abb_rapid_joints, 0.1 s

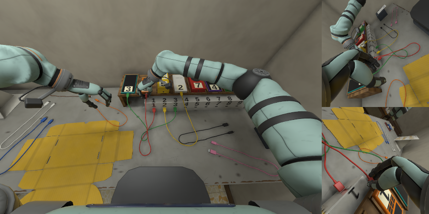R joints 86 28 -71 78 121 -67 -24, 490 77 127, 9 0 -100, -19 98 -1, 7, tips 12 29 105, 21 48 105, 5 49 105. L joints 70 98 -57 130 134 -59 -11, 366 224 217, 0 0 -100, -33 94 0, 29, tips 13 -19 104, 19 -60 105, 5 -60 106. Torso joints 267. Base. Head 0 48. Camera 123 2 535, 59 0 -81, 0 -100 0
T_ROB_R: MoveAbsJ [85.8,28.3,-71.2,78.2,121.0,-66.6,-24.0], vmax, fine, tool0;
T_ROB_R: g_MoveTo 7.2;
T_ROB_R: Set_thumb [12.1,28.5,104.8];
T_ROB_R: Set_index [20.6,48.1,105.4];
T_ROB_R: Set_middle [5.2,48.6,105.0];
T_ROB_L: MoveAbsJ [70.0,98.2,-57.5,130.4,134.1,-59.3,-10.5], vmax, fine, tool0;
T_ROB_L: g_MoveTo 28.6;
T_ROB_L: Set_thumb [13.2,-18.6,104.4];
T_ROB_L: Set_index [19.4,-59.9,105.1];
T_ROB_L: Set_middle [5.2,-59.7,105.6];
Set_torso [267.1];
Set_base [0.0,0.0,0.0];
Set_head [-0.1,48.1];

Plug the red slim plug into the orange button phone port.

T_ROB_R: MoveAbsJ [85.9,28.0,-71.0,77.5,121.4,-66.9,-24.4], vmax, fine, tool0;
T_ROB_R: g_MoveTo 0.0;
T_ROB_R: Set_thumb [11.6,38.9,101.6];
T_ROB_R: Set_index [19.2,42.6,103.3];
T_ROB_R: Set_middle [5.0,42.7,102.2];
T_ROB_L: MoveAbsJ [70.0,98.2,-57.5,130.4,134.1,-59.3,-10.6], vmax, fine, tool0;
T_ROB_L: Set_thumb [13.9,-18.4,104.5];
T_ROB_L: Set_index [19.4,-60.2,105.0];
